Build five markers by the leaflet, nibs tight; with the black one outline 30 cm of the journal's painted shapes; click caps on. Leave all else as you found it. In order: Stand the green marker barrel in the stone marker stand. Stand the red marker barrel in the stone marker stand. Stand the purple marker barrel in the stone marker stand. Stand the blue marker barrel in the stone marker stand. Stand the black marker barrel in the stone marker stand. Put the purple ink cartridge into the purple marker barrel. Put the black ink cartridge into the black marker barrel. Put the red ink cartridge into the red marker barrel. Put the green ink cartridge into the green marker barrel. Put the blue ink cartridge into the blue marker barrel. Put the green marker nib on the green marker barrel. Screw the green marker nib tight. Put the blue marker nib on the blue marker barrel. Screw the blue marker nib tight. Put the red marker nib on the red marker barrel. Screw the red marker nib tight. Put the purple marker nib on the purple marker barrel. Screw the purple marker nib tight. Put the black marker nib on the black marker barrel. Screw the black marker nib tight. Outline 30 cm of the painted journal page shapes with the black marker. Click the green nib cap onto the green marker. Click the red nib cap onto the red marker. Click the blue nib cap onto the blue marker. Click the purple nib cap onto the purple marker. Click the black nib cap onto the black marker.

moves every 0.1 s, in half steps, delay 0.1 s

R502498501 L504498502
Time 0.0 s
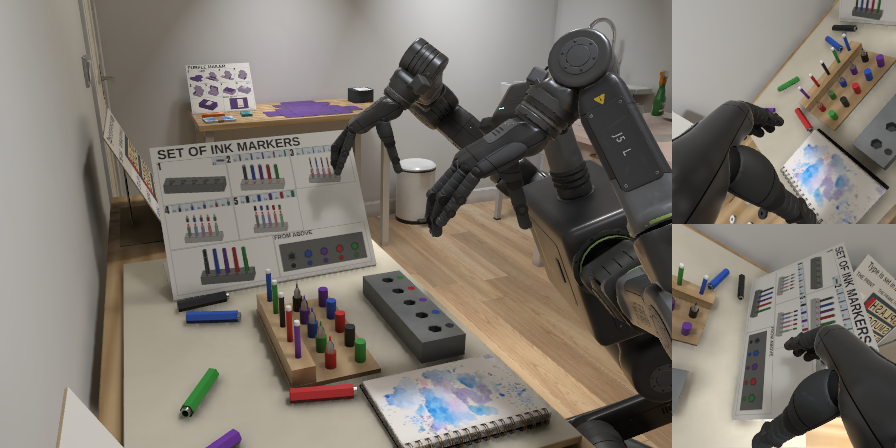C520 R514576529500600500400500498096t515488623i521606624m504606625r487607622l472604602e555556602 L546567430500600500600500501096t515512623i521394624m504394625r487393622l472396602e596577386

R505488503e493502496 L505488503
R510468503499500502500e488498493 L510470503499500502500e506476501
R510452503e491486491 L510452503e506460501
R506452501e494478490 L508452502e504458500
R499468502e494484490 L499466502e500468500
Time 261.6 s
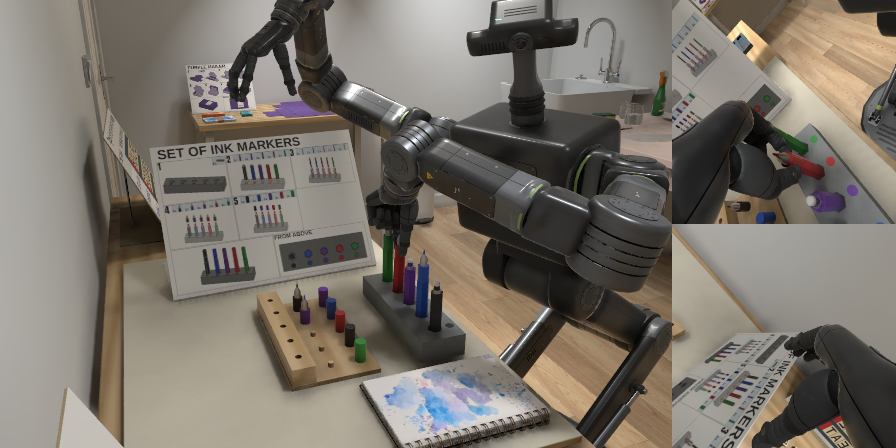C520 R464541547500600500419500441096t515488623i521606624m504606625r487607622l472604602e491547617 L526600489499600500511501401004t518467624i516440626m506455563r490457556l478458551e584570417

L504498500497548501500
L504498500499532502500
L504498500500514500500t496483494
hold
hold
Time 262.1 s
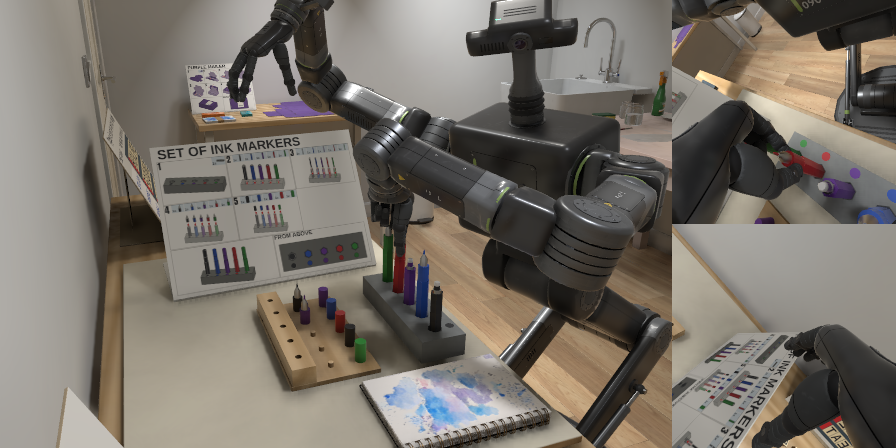C520 R464541547500600500419500441096t515488623i521606624m504606625r487607622l472604602e491547617 L526600489499600500477500403004t520466624i515440626m506455563r490457556l478458551e576571421

hold
Lt496489496i502512496
Lt499497499i500503499
Lt500501500i500499500
Lt500501500i500499500
L503500499t500502500i500498500
Lt500502500i500498500
Lt499506500i500494500m500500502r500501502l500501501
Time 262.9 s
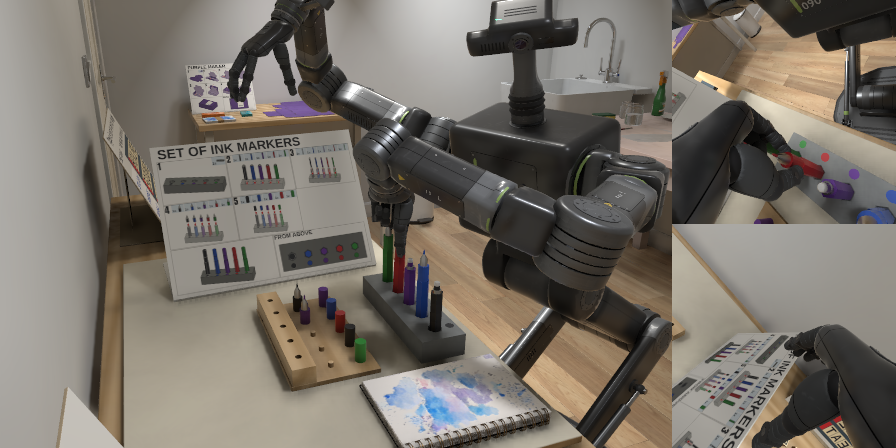C520 R465541547500600500419500441096t515488623i521606624m504606625r487607622l472604602e491547617 L526600489499600500477500403007t520469625i515438626m506455563r490457556l478458551e576571421

Lt497504500i499495500m500501506r500503503l500501504
Lt497503500i500497500m500501504r500502506l500501503
Lt497501500m500501507r500501504l501501505
L503490499t498501500i500500499m500499504l500500503
L503476499r500500502l500500503
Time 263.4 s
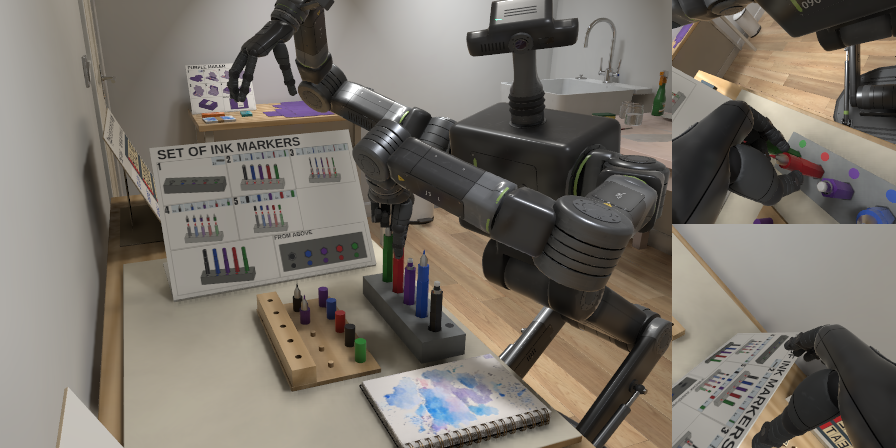C520 R465541547500600500419500441096t515488623i521606624m504606625r487607622l472604602e491547617 L526600489499600500477500403014t517473625i515432626m506456568r490459561l478460555e576571422

L496464498500496500500m500500502r500500502l500500502
L487458495500488500500m500500502
L472468489500478500500r500500502e498476504
L455488482500468500500m500500502r500500502l501500501e498482504
L442508477500462500500r500500502
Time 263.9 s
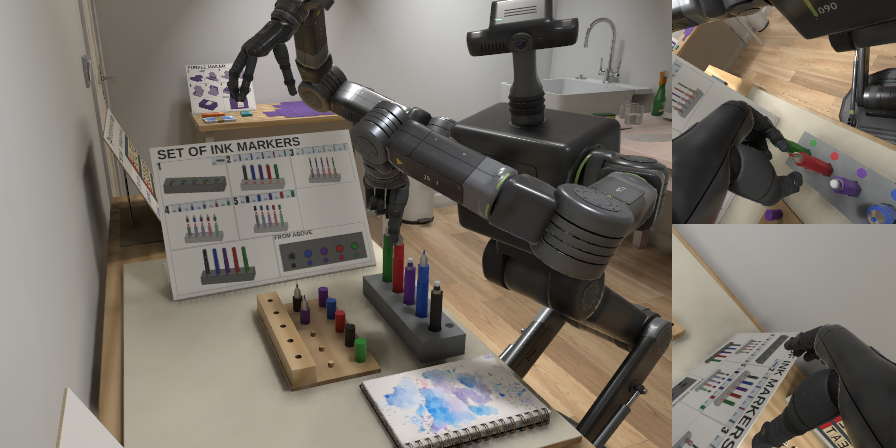C520 R465541547500600500419500441096t515488623i521606624m504606625r487607622l472604602e491547617 L523592488500600500485500401015t516474625i515432625m507456573r490459563l478460558e576567422

L437516477499460502500r500500502
L439522478499460502500l500501501
L439524478499460502500
L441526479502460501500e493502505
L441528479502458501500
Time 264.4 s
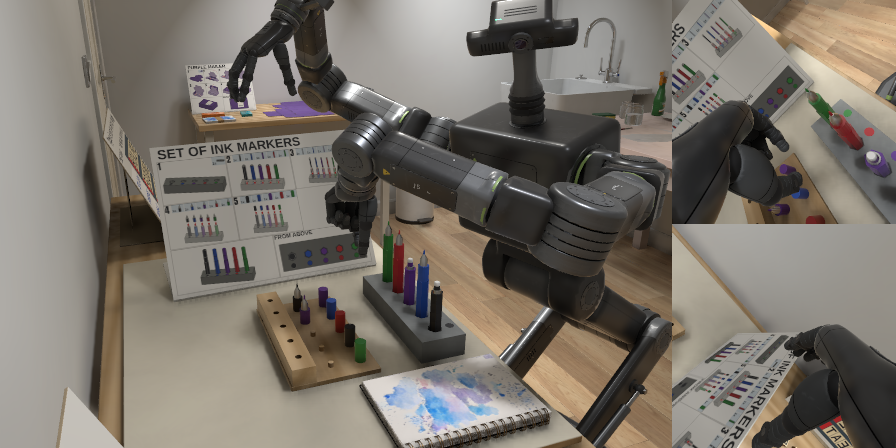C520 R465541547500600500419500441096t515488623i521606624m504606625r487607622l472604602e491547617 L507597482500600500519500402015t516474625i515432625m507456574r490459566l479461560e574567423

L444528478499458502500
L445532479499460502500
L446534482499460502500
L448538483500460500500
L457538483499464502500
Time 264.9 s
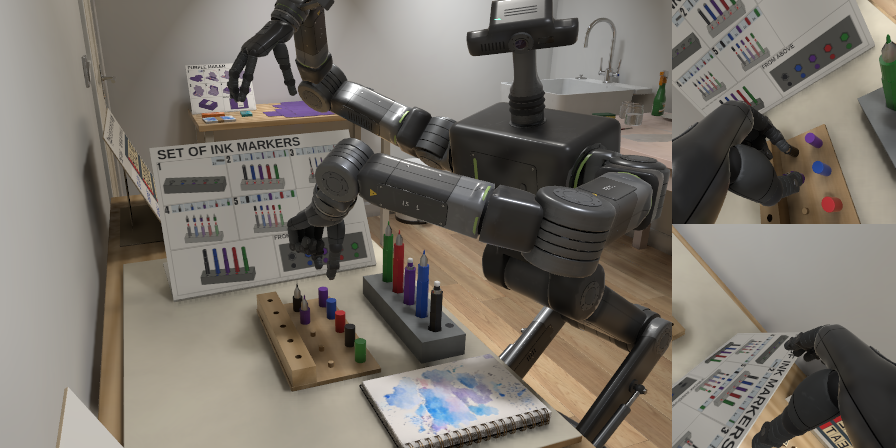C520 R465541547500600500419500441096t515488623i521606624m504606625r487607622l472604602e491547617 L492605477500600500552500415015t516474625i515432625m507456574r490459566l479461560e572568425

L470540488499470502500
L483536493501480503500e497508501
L495532497
L501522498
L503510499500498500500
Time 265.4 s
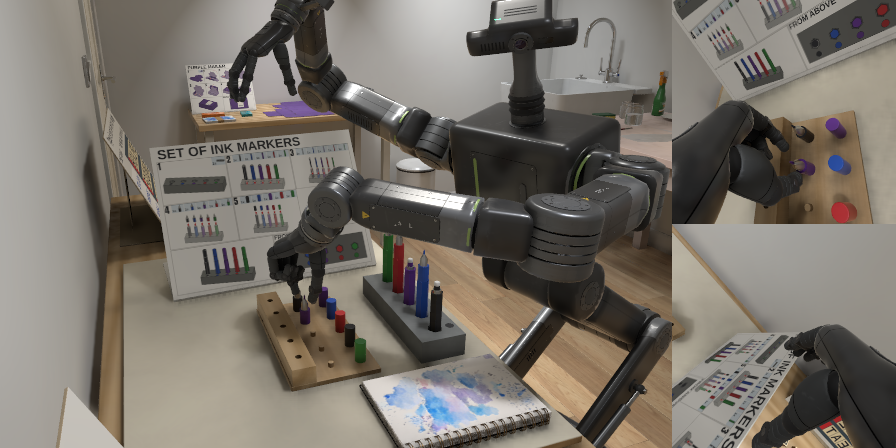C520 R465541547500600500419500441096t515488623i521606624m504606625r487607622l472604602e491547617 L484615475500600500570500428015t516474625i515432625m507456574r490459566l479461560e571571426

hold
hold
hold
L504512500499502502500
L504526500t500497500i500502500
